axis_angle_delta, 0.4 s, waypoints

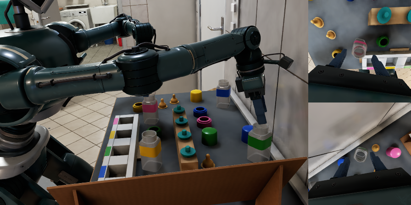R 668 -121 160, 24 -9 -97, -36 -93 0, 61. L 355 170 147, 1 -1 -100, -26 -97 0, 75. Base. Camera 398 -808 509, -3 92 -39, 100 -1 -8

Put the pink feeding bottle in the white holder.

right position: -0.1 0.1 -3.7; rotation: -0.11 -0.99 -0.12 0.1
left position: 0.0 0.0 0.0
base: 0.0 0.0 0.0
